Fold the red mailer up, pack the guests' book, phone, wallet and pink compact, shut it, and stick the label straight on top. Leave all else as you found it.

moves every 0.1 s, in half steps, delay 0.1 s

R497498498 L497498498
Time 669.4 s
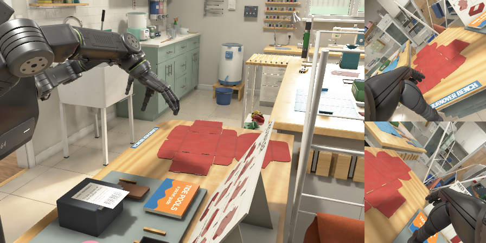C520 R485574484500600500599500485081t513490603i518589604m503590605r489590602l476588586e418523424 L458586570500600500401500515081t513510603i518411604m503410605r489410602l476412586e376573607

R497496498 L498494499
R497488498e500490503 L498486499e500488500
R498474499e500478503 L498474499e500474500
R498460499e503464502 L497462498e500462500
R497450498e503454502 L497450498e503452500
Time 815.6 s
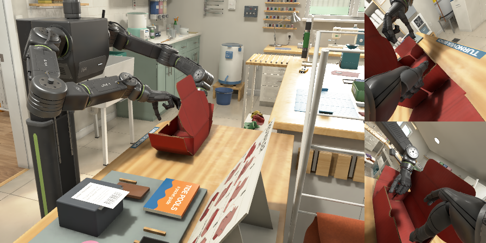C520 R489596544543589516583454530069t513498605i520580605m506580605r492534555l482533550e408562469 L512621582498600499532502595000t554420567i519459559m505458562r490462558l476462551e481563663

R561466478
R567466480
R571472478e539466504 Li500500501
R572480477e540470507
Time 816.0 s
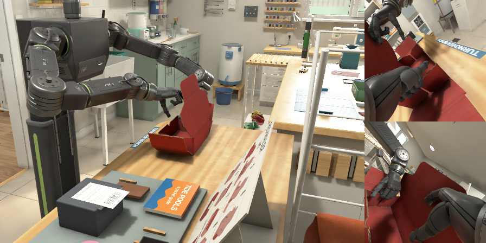C520 R500590540549585519580448530069t513498605i520580605m506580605r492534555l482533550e411559469 L512621582498600499532502595000t554420567i519459560m505458562r490462558l476462551e482563663

R574488475m499502500 L501524506505500504500
R574496475
R572506477
R568514479
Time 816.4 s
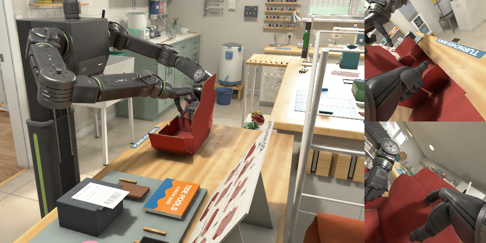C520 R513588536549585519580448530069t513498605i520580605m505580605r492534555l482533550e418555471 L512621582498600498532502595000t554420567i519459560m505458562r490462558l476462551e481563663

R559516481m500502500 Lr500499502
R545516486m500503500
R526512492
R512506497 L499522504i500500501
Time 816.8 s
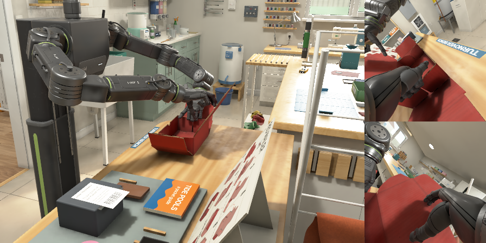C520 R522591533549585519580447530069t513498605i520580605m505580605r492534555l482533550e423555474 L512621582498600498532502595000t554420567i519459560m505458562r490461558l476462551e481563663

Rm499503501 Li501500500
R497500500 Li501500500
R469492512 Li499500500r501501501
R436484522 Li499500500
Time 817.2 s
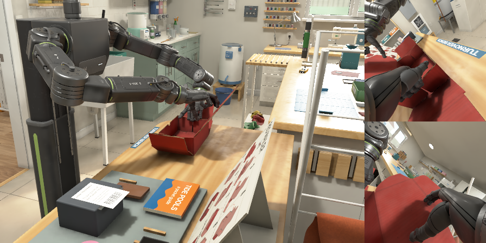C520 R523591532549585519580447530070t513498605i520580605m505581606r492534555l482533550e423555474 L512621582498600498532502595000t554420567i520459560m505458562r490461558l476462551e481563663

R401486533500500503500e446506472
R384490536498498506500t500501499i500496500m500500499e439498467
R386486522494494518500t500503499i500494500m500493499
R400478503486488532500t500504500i500494501m500491500 Lr500500502
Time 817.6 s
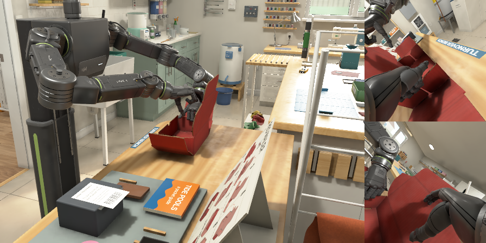C520 R508588537549585518580448530070t513499605i520579605m505583606r492534555l482533550e415556470 L512621582498600499532502595000t554420567i519459559m505458562r490462557l476462551e481563663

R417474481482482541500t500505500i500497500m500495500 Li500500502
R428476459481476543500i500498500m501500500
R445482424483468537500t500510500i500495500m500497500r500500499l500500499
R460492393488460526500t500501500i500501500m500498500r499500500l501500500
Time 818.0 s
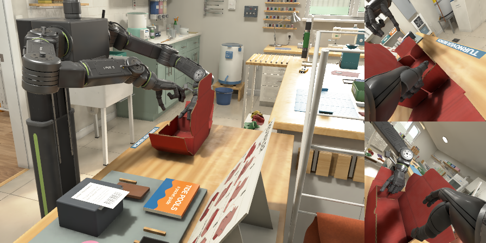C520 R491585535529595513585469542058t513504604i520573605m505576605r492534555l482533550e408543464 L512621582498600499532502595000t554420567i519459559m505458562r490462558l476462551e481564663

R470506373496460512500i500501500 L500522503
R472522367503464502500i500502500
R471538371509472492500 Li499500502
R472548380512478487500
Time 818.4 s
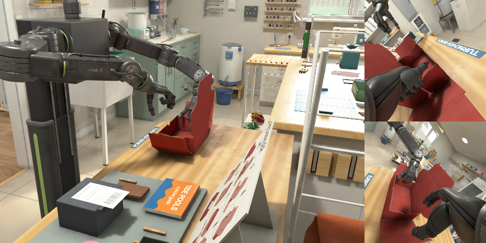C520 R483586514516598513576480562055t513506604i520573605m505574605r491534555l482533550e394537461 L512621582498600499532502595000t554420567i519459559m505458562r490462558l476462551e481564663

R476546398512484487500
R483538420510488490500
R490522453 Li500499502
hold
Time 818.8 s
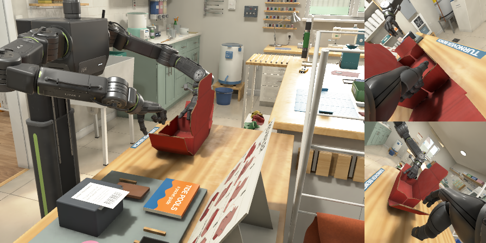C520 R479593494521595523566469568056t513505604i520573605m505574605r491534555l482533550e385542460 L512621582498600499532502595000t554420567i518459559m505458562r490461558l476462551e482564663

hold
Lr501500502
hold
Li500500501
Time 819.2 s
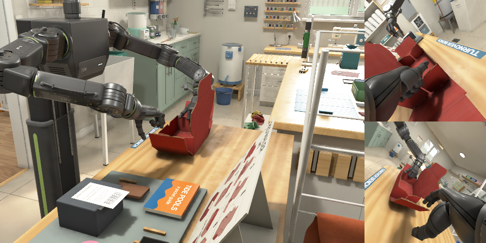C520 R478594492522595524565468569056t513505604i520573605m505574605r491534555l482533550e384543460 L512621582497600499532502595000t554420567i519458560m505458562r490461558l476462551e482564663

hold
hold
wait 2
R505530506501500498500
R508556509502500497500 Li500501501
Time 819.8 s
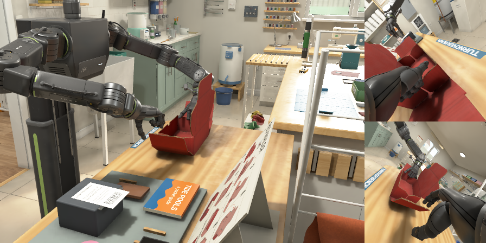C520 R478596492522595524565468569056t513505604i520573605m505574605r491534555l482533550e385543460 L512621582498600499532502595000t554420567i519458560m505458562r490461558l476462551e482564663

R508572509502500497500 Lr500499501
R506568505
R504556505e515518504
R504542508500498500500e515514504
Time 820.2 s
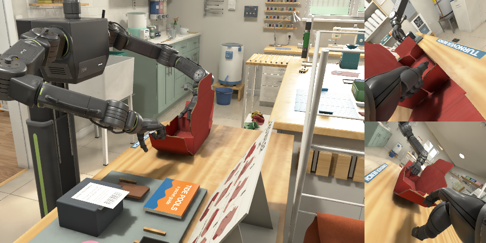C520 R479607493523594525564466569056t513505604i520573605m505574605r491534555l482533550e387547461 L512621582498600499532502595000t554420567i519459559m505458562r490461558l476462551e482564663

R513522522500488500500e529510504 Lr501500501
R522504541500476500500 Li500499501r501501501
R530484550498466499500
R532474554498464499500t500498500i500502500m500502500
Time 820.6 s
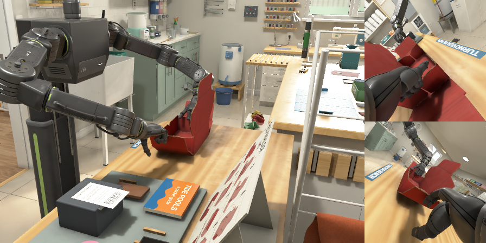C520 R482609499520594528555465576056t513505604i520573605m505574605r491534555l482533550e394550462 L512621582498600499532502595000t554420567i519459559m505458562r490461557l476462551e482564663

R534474555500466500500
R531480558503470500500t500498500i500502500 Li499500502r500500502
R530484560510474497500t500496500i500504500m500504500
R530490560518478493500m500505500
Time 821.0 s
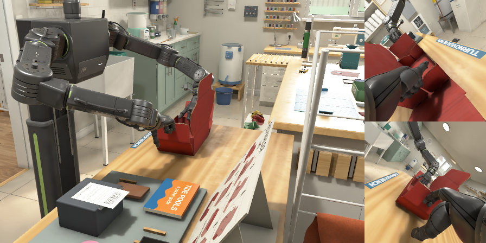C520 R486606508516593532540464584059t513503604i520576605m505575605r491534555l482533550e402551464 L512621582498600499532502595000t554420567i519459559m505458562r490461558l476462551e482564663

R527498560526482489500
R526504559530486487500t500501500m500501500e530556527
R523512560531492488500t500506500i500498500m500496500e522568531
R521518558530496490500t500513500i500495500m500493499r500500498l500500498e517570535
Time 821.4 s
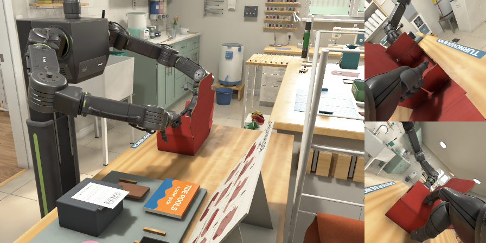C520 R492605520517585550527447580063t513503604i520577606m505578605r491534555l482533550e411561469 L512621582498600499532502595000t554420567i519459559m505458562r490461558l476462551e482564663

R520524557516498495500t501522499i500490500m500488499e516556532
R519528554500500500500t502529495i499485499m500484498r500500497l500500498e518536526
R515528546481500506500t500492500i500501500m500501501r500500502l500500501e522508514
R514524535471500508500t499487501i501500500m500502501r500500502
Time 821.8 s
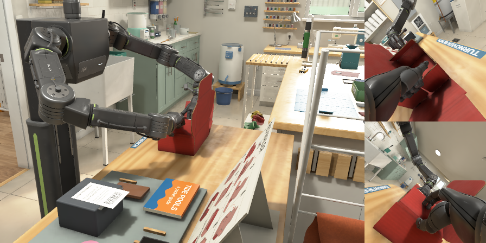C520 R495609529518582555526442577026t514526603i519567605m505564604r491534553l482533548e413568474 L512621582498600499532502595000t554420567i519459560m505458562r490461558l476462551e482563663

R510530527471500508500t498482502m500505501
R509534522477500508500t499494501i500496500m500499501l500500501
R504528508t500501500m500498501 Li500500501
R500522497t501510499m500497500
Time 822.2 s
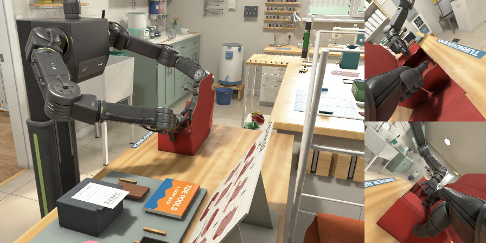C520 R496614533514590541528456585047t512508605i520567606m505568605r491534555l482533550e417566475 L512621582498600499532502595000t554420567i518459560m505458562r490461558l476462551e482564663

R499516492t501512499r500500499l501500499
R499512492i500498499m500497499r500501498 Li501500501
Rt500506500i500496499m500496499l501500498
R501506498
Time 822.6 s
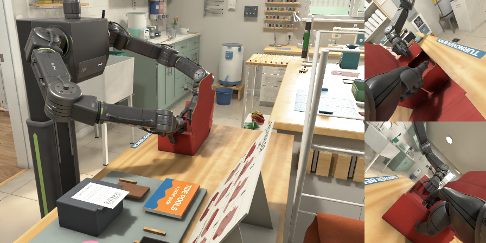C520 R495616531514591540528458586039t513516604i520567605m505568605r491534554l482533549e418567475 L512621582498600499532502595000t554420567i519459560m505458562r490461558l476462551e482564663

Rr500500499l500500499 Lr500501502
hold
hold
R500510500 Li499500500
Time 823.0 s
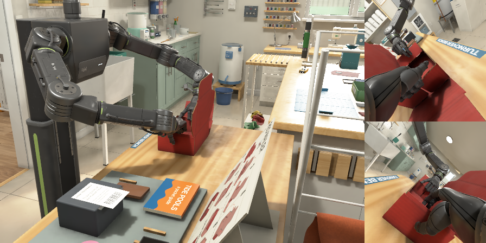C520 R495616531514591540528458586038t512516604i520567605m505567605r491534553l482533548e417567475 L512621582498600498532502595000t554420567i520459560m505458562r490462557l476462551e481564663

R502516501
R502520501
R502524504t501503500m500498500
R504528505t500501500i500499500m500499500
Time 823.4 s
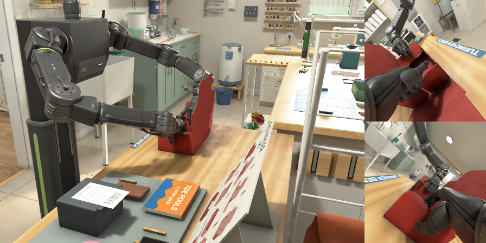C520 R495617531514591540528458586037t512516604i520566605m505566605r491535551l482533547e418567476 L512621582498600499532502595000t554420567i519459559m505458562r490462558l476462551e482564663

R502532507t499500500i500501500m500501500 Lr501499502
R504534508t500499500i500502500m500502500r500500501
R503534510t500501500i500501500m500501500 L499524504
R504534511t500501500i500501500m500501500 Lr500500502
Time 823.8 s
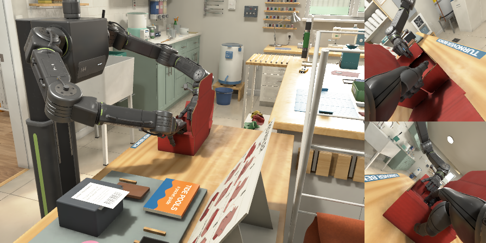C520 R496618532516591539528458586042t513512604i520567605m505567605r491537548l482533547e418568476 L512621582498600499531502595000t554420567i519459559m505458562r490461558l476462551e482564662

R503534512t500499500i500504500m500504500
R503532512m500503500r500498504 Li500499502
R503532512t500502500i500502500m500501500r500498505
Ri500499500r500498506 Li500499503r500500501
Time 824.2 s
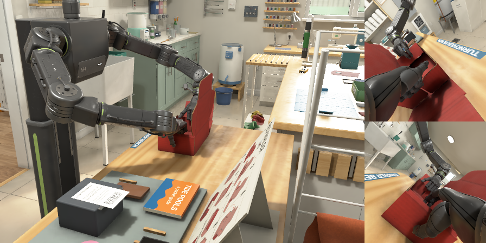C520 R496618533516591539528458587049t512508604i520570605m505570605r491536547l482533547e418568476 L512621582497600499531502595000t554420567i519459559m505458562r490461559l476462551e482564662

Rt500505500r500498507
Rt500507500r500499508
Rt500508500r500499509 Li499500502
Rt500509500 Li499501502
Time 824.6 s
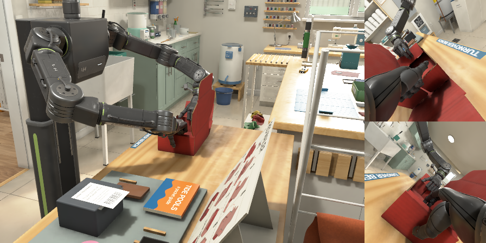C520 R496618533516591538528459587049t512507604i520570605m505569605r491536547l482533547e419568477 L512621582497600499531502595000t554420567i519458560m505458562r490461558l476462551e482564662

R501526506504500505500t500503500i500497500m500498500r500498511l500500503 L501524506
R502522504500500507500t501508500i499497500m500497500r500498508l500500502
R499518502496500509500t501509500i499496500m500497500r500498506 Lr500499500
R500516500490500510500t501509500i499496500m500497500r500499505l501500499
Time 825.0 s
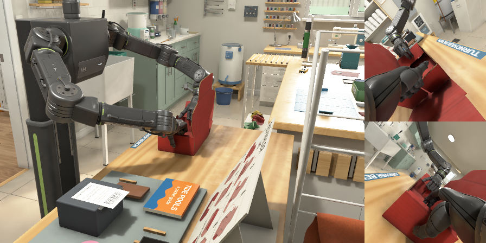C520 R496618533515592537528460587046t512509604i520567605m505567605r491535549l482533549e418568476 L512621582497600499531502595000t554420567i519459560m505458562r490461558l476462551e482564662

R500514497483498512500i500497500r500499504
R500514497479498512500t501509499i500497500m500497500l501500498e523470500 Li500500502r500501501
R500514497476500512500i500496500m500497500
R498514496476500512500t501507499i500496500m500497500l500500499
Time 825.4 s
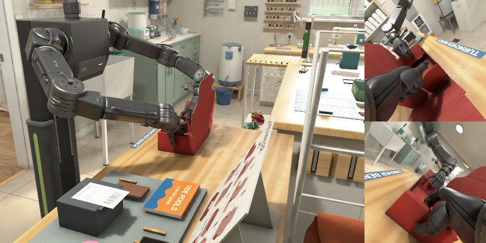C520 R496619532510597524530474592037t512514604i520564605m505564605r491535549l482533548e421562475 L512621582497600499531502595000t554420567i519459560m505458562r490461557l476462551e482564663

R498514496475500514500t500507499i500495499m500496499
R498514496475500514500i500495499m500496499
R498514496476500512500i500495500
R498512496477500510500t500504500m500497500 Li500499501r501500502
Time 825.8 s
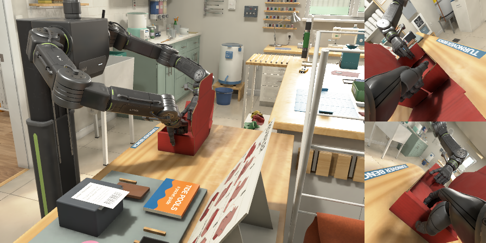C520 R495619531504600508531491595029t512519604i520560605m505561604r491535548l482533548e425556476 L512621583497600499531502595000t554420567i519459560m505458562r490461557l476462551e482564663

R498510496483500510500i500496500m500497500
R500506497490500507500t501505500
R500502497t501505499i500496499m500497499 Lr500500502
R500500497m500497499r500500504
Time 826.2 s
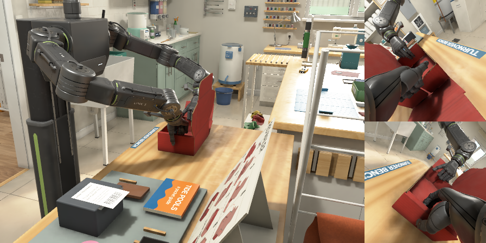C520 R495619530501600500532500595024t513522604i520559605m505559605r491534549l482533548e427554477 L512621582497600499532502595000t554420567i519458559m505458562r490461557l476462551e482564663

R500498497t500505499i499495500m500496500r500500503
R500498500t500506499i499495500m500496500 Lr500500503
R500498500t500508498i499494499m500495499r500500501
Rt501510497i500493498m500494498l500501499 Li500501501
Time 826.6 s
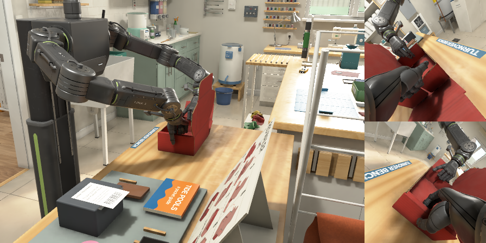C520 R495619530501600500532500595019t513524604i519556605m505556605r491534551l482533548e427553476 L512621582498600499532502595000t554420567i519458560m505458562r489461558l476462551e481564663

Rt501511497 Lr501500502
Rt501512497i500495499m500496499
Rt501514496i499495499m500496499r500500499l501500499
Rt501515495i499494499m500495499 L499524504
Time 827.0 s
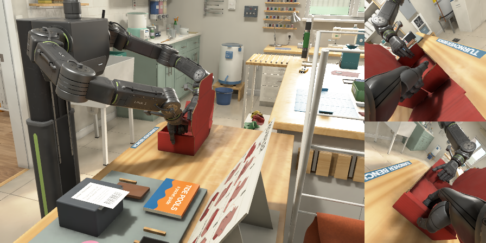C520 R495618530500600500532500595014t513526604i520552605m505552604r491535551l482534546e427553476 L512621582498600499532502595000t554420567i519459559m505458562r490461558l476462551e481564663

Rt502517495
Rt502518494i499494498m500495498l500500499 Li500499501
Rt502515495
Rt500505499i500499500m500499500
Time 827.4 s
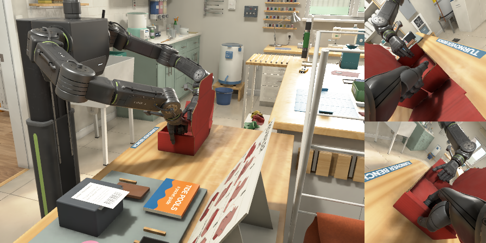C520 R495618530500600500531500595009t513528604i519549604m506549603r491535550l482534545e427553476 L512621582498600499532502595000t554420567i519459559m505458562r490461558l476462551e481564663

R504500505t500499500i500502501m500502501l500500501
Rt500498500i500503501m500503501
R502502504t500498499i500503500m500503500
R502508501i500502500m500503500 Li499500502
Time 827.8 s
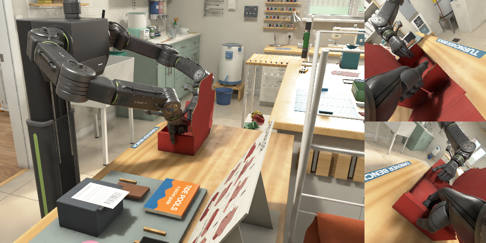C520 R495618530500600500532500595016t512523604i519552605m506552604r491535550l482534546e427553476 L512621582498600498532502595000t554420567i519458559m505458562r490461558l476462551e481564663

R502516501t501504500i500499500m500500501r500499505l501499504
Rt502517496i499492498m499493498r500499504l501499502
R501512498t503528490i499486495m499487495r500500502l501500500
Rt504532486i498485495m499487494r500501499l501500498
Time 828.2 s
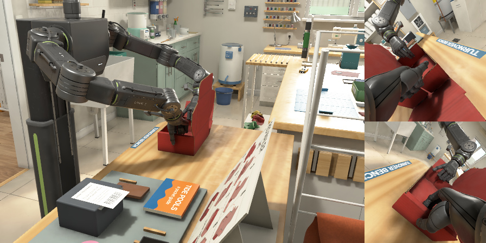C520 R495619530501600500532500595011t513525604i519548604m505548603r492535551l482533548e427553477 L512621582497600499532502595000t554420567i519459559m505458562r490461558l476462551e482564663

R500512500t504532485i499490496m500492496r500501498
R500508500507500500500t504532485i499494498m500495498r500500499l500500498
R500506500517500498500t503531485m500497499r500500499
R500502500521500496500l500500498 Lr500500501
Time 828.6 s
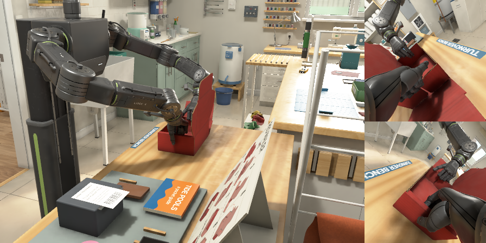C520 R495619530502600502531497595004t513528604i519544603m505545602r491537548l482533546e426554476 L512621582497600499532502595000t554420567i519459559m505458562r490461558l476462551e482564663

R500498500524502495500i499494497m499496498l500501498
R502496501524502495500t503529486r500499499
R502494501524502495500l500501499 L500522507
R500492503516502495500m500495497l500501499
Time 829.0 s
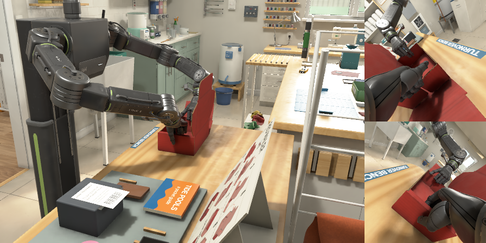C520 R495618529505599514531485594004t513528604i519545603m504545603r491538548l482534544e423557475 L512621582497600499532502595000t554420567i519459559m505458562r490461558l476462551e482564663

hold
R502498507495500504500e509486502
R502502507484500508500e521474506
R502502507484500508500 Li500500501
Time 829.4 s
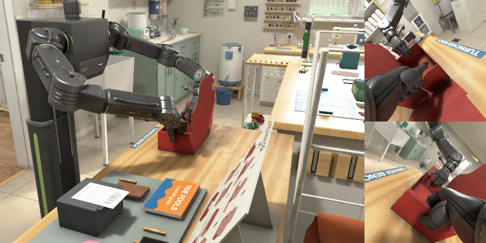C520 R495618529506599515531484594004t513529603i519546603m505546603r491537548l482535543e422558474 L512621582497600499532502595000t554420567i519459560m505458562r490461558l476462551e482564663

Rm500494496r500499499
R502500507t502527486
hold
hold
R502504507489500504500t502526487i499493497m500495497
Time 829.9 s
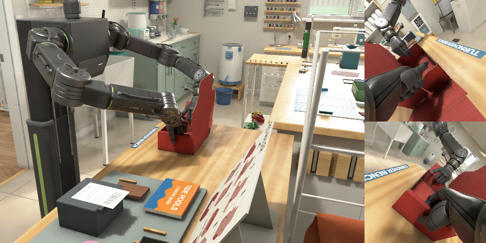C520 R495618529503599510531490595004t513529603i519546603m505546602r491537547l482535543e424555475 L512621582498600499532502595000t554420567i519459559m505458562r490461558l476462551e481563663

R502510507480500507500t501524489i499495498m500496498
R502514504481500506500t501522490m500497498
R502516501t501520491i499496498m499497499 Li501500501
R500522500t500519492
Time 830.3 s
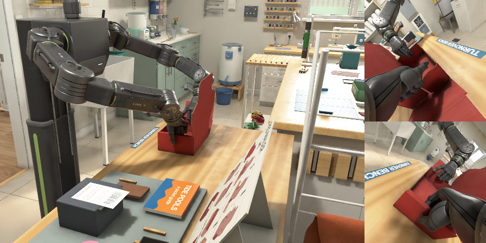C520 R495619529501600501531499595004t513529603i519546603m505546602r491537546l481535543e427553476 L512621582498600499532502595000t554420567i519459559m505458562r490461558l476462551e481563663

R500528497m500498500 Li500500501
R500532497t502518493m500497499
R500536497t502518493 L500524503
R500538497i500496499
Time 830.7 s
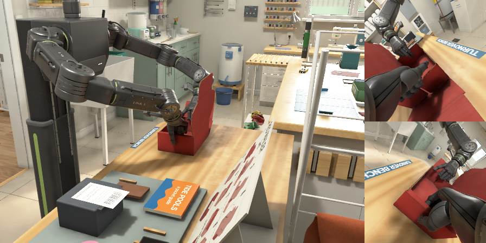C520 R495619529502600499531500595005t513529603i518546603m505546603r491536545l481535543e427553476 L512621583497600499531502595000t554420567i519459559m505458562r490461558l476462551e482563662

R498538496t501518493
R498538496
Rt501518493
Rm500498499
Li499500502
hold
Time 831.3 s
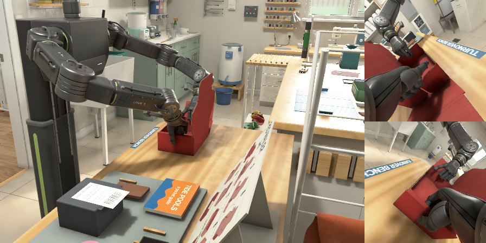C520 R495619530503600498531501595005t514528603i519545603m505546602r491536544l481535543e427553477 L512621583497600499531502595000t554420567i519459559m505458562r490461558l476462551e482564662

hold
R498512499515502504500t500509497i500499499m500499499r500500501 L499526502r501499501
R500492503526502499500t499500500i500499500m500499500r500500501
R500484503536502495500t500499500i500501500m500501500r500500499
R500484503539500491500r500500499 L501524506
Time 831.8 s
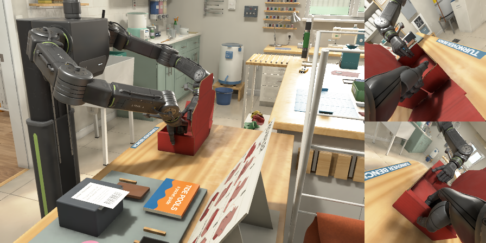C520 R495619530504600507531493595007t513526604i519546603m505546602r491536545l481535543e425555476 L512621582497600499532502595000t554420567i519459559m505458562r490461557l476462551e482564662

R502488501538500489500t501501499i500501500m500502500 L500522507i500499503
R502494501538500489500m500501500e472536497 Lr500501502
R502500501534502488500t501496500i500507501m500507501r500499501l500500501
R502506501529502492500t500499500i500506501m500506501r500498502
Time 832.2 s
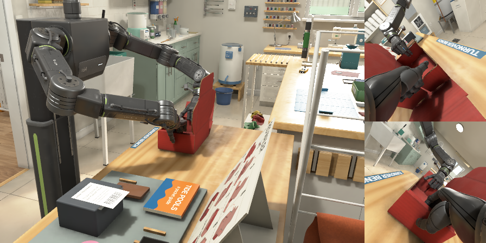C520 R495616530510595530530468590012t513522604i519547603m505548602r492536545l481535543e420561474 L512621582497600499532502595000t554420567i519458560m505458562r490461558l476462551e481564663

R500510503519500494500t500494500i501512501m500511502r500499504l500500503
R502514504t499499500i501506501m500505502r500499506l501498504
R501518506t499494500i501509501m500509502l501499503 Li499501501
R502520507t499497500i500504501m500504501l500500502
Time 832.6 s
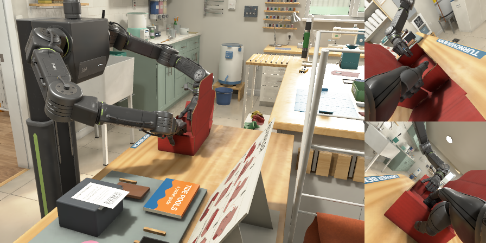C520 R495618531513590540528457586029t513517604i520558605m505558605r492534550l482534547e418566475 L512621582497600499532502595000t554420567i519458560m505458562r490461558l476462551e482564663

R502520507t499491500i500508500m500509500r500500502l500500501
R503526510499500502500t500499500i500502500m500502500r500500503l500500501
R503526512t500496500i500507500m500506500r500500504l501500501 Li500500502
R503526512t501500500i500503500m500503500r500498507 L500524507
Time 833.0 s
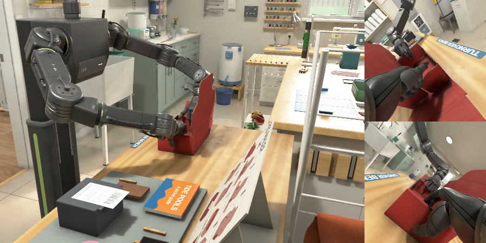C520 R496619532515590540528457586042t512511604i520566605m505566605r492535548l482534548e418568476 L512621582497600499531502595000t554420567i518459559m505458562r490461558l476462551e482564662

R504524515t500497500i500505500m500505500l500500501
R504524515r500498509l500500501 Li500499502
R504524518r500499510
Rr500500511
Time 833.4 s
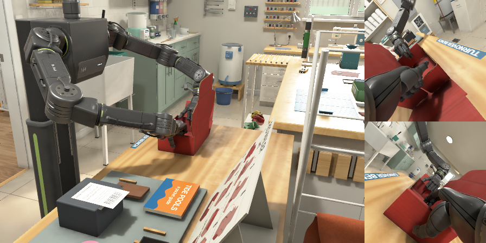C520 R496619532516590540528457586049t513508604i520570605m505570605r492533548l481534549e418568476 L512621582497600499531502595000t554420567i519459559m505458562r490461558l476462551e482564662

Rr500501512
R502524514r500501513
hold
Rr499501514 Li500500502
Rr499502515
